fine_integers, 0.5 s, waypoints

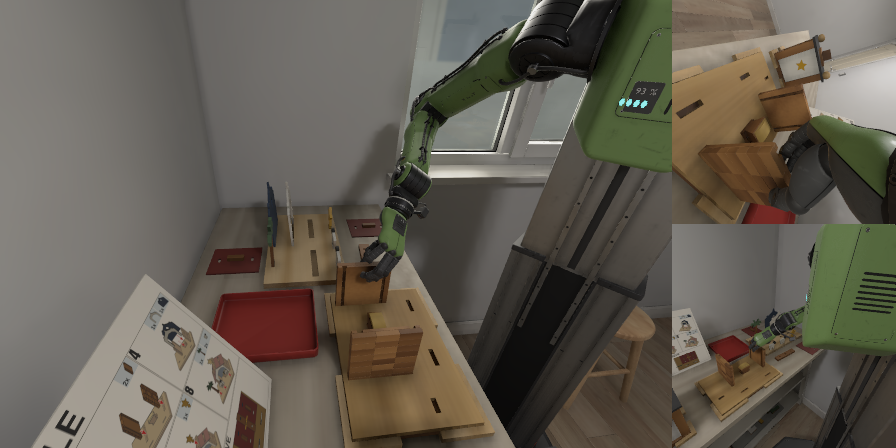R 323 -314 123, 48 -39 -78, 63 78 -1, 29, tips 15 25 124, 24 69 126, 7 68 125, -10 40 64. Base. Camera 749 8 536, -62 -61 -50, -72 69 4
32318,-31351,12268,8232,23562,-2984,2877,1502,2478,12429,2441,6872,12567,679,6837,12518,-985,4028,6419,0,0,0

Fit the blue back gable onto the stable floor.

32248,-31013,14116,8465,23997,-3131,2165,1505,2851,12364,2351,6541,12514,579,6654,12463,-986,4038,6531,3,0,-4
